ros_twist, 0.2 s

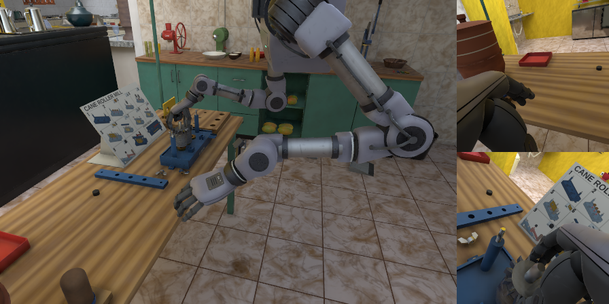R 403 -261 141, -1 10 -99, 99 16 1, 48, tips 14 15 124, 23 78 126, 5 78 125, -12 43 56, -28 40 51. L 258 280 175, 25 -35 -90, -91 -39 -10, 96, tips 15 12 123, 26 -105 124, 5 -106 125, -16 -106 122, -40 -102 103. Base. Camera 175 870 645, 1 -88 -48, -100 -2 1

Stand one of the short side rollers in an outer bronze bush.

right_twist: {linear: {x: 0.000, y: 0.001, z: -0.021}, angular: {x: 0.00, y: 0.00, z: 0.00}}
right_gripper: {position: 0.033}
right_thumb: {thumb_x: 0.000, thumb_y: 0.000, thumb_z: 0.000}
right_index: {index_x: 0.000, index_y: 0.000, index_z: 0.000}
right_middle: {middle_x: 0.000, middle_y: 0.000, middle_z: 0.000}
right_ring: {ring_x: 0.000, ring_y: 0.000, ring_z: 0.000}
right_little: {little_x: 0.000, little_y: 0.000, little_z: 0.000}
left_twist: {linear: {x: 0.000, y: 0.000, z: 0.000}, angular: {x: 0.00, y: 0.00, z: 0.00}}
left_gripper: {position: 0.096}
left_thumb: {thumb_x: 0.000, thumb_y: 0.000, thumb_z: 0.000}
left_index: {index_x: 0.000, index_y: 0.000, index_z: 0.000}
left_middle: {middle_x: 0.000, middle_y: 0.000, middle_z: 0.000}
left_ring: {ring_x: 0.000, ring_y: 0.000, ring_z: 0.000}
left_little: {little_x: 0.000, little_y: 0.000, little_z: 0.000}
cmd_vel: {linear: {x: 0.000, y: 0.000}, angular: {z: 0.00}}
